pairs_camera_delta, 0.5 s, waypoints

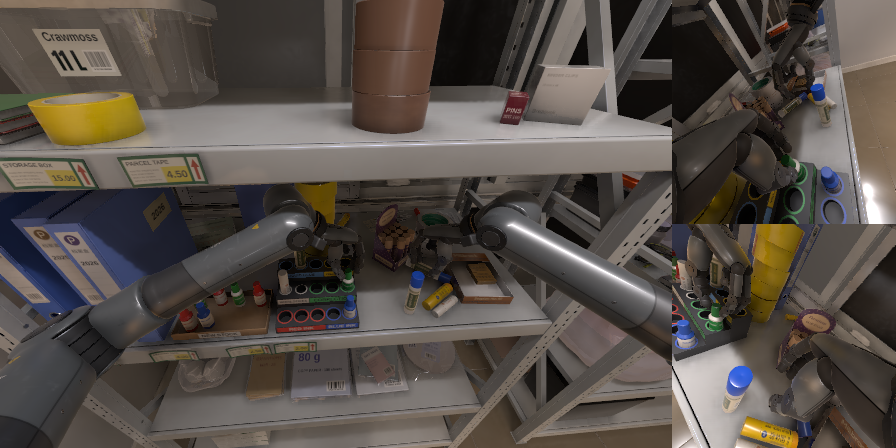R 212 97 606, -16 85 50, -48 -51 71, 35, tips 17 22 123, 26 73 125, 6 72 125, -13 40 66. L 28 106 585, 14 88 46, -79 38 -49, 22, tips 17 -27 124, 25 -65 125, 6 -65 125, -13 -41 61. Base. Camera 1534, 0 -81 -58

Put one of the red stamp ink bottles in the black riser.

R: thumb thumb_x=+0 thumb_y=+1 thumb_z=+0 index index_x=+0 index_y=+0 index_z=+0 middle middle_x=+0 middle_y=-1 middle_z=+0 ring ring_x=+0 ring_y=+1 ring_z=-1 | L: position x=-11 y=-17 z=-21 rotation rx=+0.5 ry=-0.5 rz=-2.8 grip=+8 thumb thumb_x=+0 thumb_y=+4 thumb_z=+0 index index_x=+0 index_y=-6 index_z=+0 middle middle_x=+0 middle_y=-6 middle_z=+0 ring ring_x=+0 ring_y=+0 ring_z=+5 | base forward=+0 left=+0 turn_left=+0.0
